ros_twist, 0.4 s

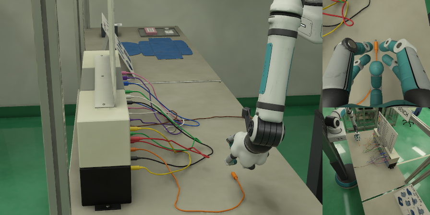R 354 242 91, -1 -75 -66, -59 54 -60, 28, tips 0 -24 147, 23 -8 147, 12 17 147, 13 -17 93, -19 -6 147. Base. Camera 748 1464 716, -12 -93 -35, -99 13 0

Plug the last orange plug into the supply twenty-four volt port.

twist: {linear: {x: -0.005, y: 0.014, z: -0.084}, angular: {x: -0.02, y: -0.02, z: 0.13}}
gripper: {position: 0.028}
thumb: {thumb_x: 0.000, thumb_y: 0.000, thumb_z: 0.000}
index: {index_x: 0.000, index_y: 0.000, index_z: 0.000}
middle: {middle_x: 0.000, middle_y: 0.000, middle_z: 0.000}
ring: {ring_x: 0.000, ring_y: 0.000, ring_z: 0.000}
little: {little_x: 0.000, little_y: 0.000, little_z: 0.000}
cmd_vel: {linear: {x: 0.000, y: 0.000}, angular: {z: 0.000}}
